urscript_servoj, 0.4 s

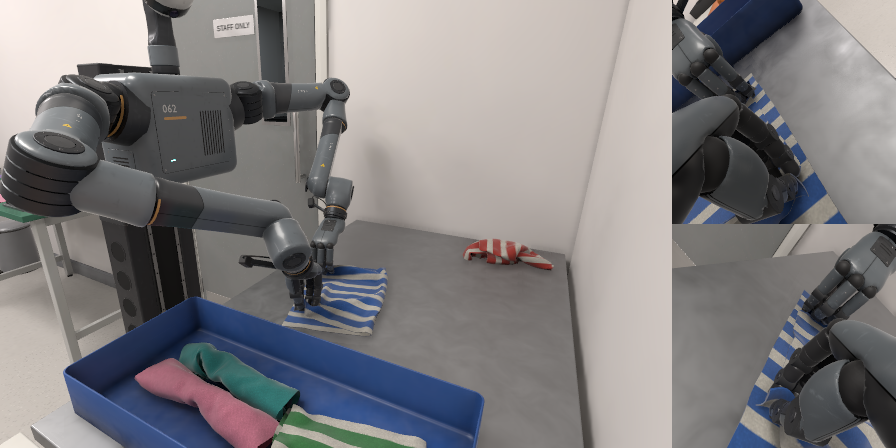R joints 60 53 -84 108 103 -41 -56, 435 -30 819, -1 5 -100, -28 96 5, 0, tips 17 43 122, 24 58 125, 6 57 125, -13 52 121. L joints 75 79 -119 130 72 -9 -16, 381 152 821, 1 -2 -100, -17 98 -3, 0, tips 17 -43 121, 24 -57 124, 6 -57 124, -13 -52 121. Torso joints 689. Base. Camera 855 -632 1260, -46 83 -32, 88 48 0
servoj([1.0527, 0.9286, -1.4720, 1.8895, 1.8039, -0.7135, -0.9766]) # right
rq_move(255) # right
set_thumb([0.017, 0.043, 0.122]) # right
set_index([0.024, 0.058, 0.125]) # right
set_middle([0.006, 0.057, 0.125]) # right
set_ring([-0.013, 0.052, 0.121]) # right
servoj([1.3072, 1.3765, -2.0822, 2.2717, 1.2559, -0.1624, -0.2813]) # left
rq_move(255) # left
set_thumb([0.017, -0.043, 0.121]) # left
set_index([0.024, -0.057, 0.124]) # left
set_middle([0.006, -0.057, 0.124]) # left
set_ring([-0.013, -0.052, 0.121]) # left
set_torso([0.689])
set_base([0.000, 0.000, 0.0000])

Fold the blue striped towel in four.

servoj([1.0470, 0.9198, -1.4751, 1.8767, 1.8022, -0.7105, -0.9841]) # right
set_thumb([0.019, 0.059, 0.114]) # right
set_index([0.024, 0.045, 0.120]) # right
set_middle([0.006, 0.050, 0.122]) # right
servoj([1.2966, 1.3637, -2.0879, 2.2549, 1.2445, -0.1410, -0.2790]) # left
set_thumb([0.019, -0.059, 0.114]) # left
set_index([0.023, -0.045, 0.119]) # left
set_middle([0.006, -0.052, 0.122]) # left
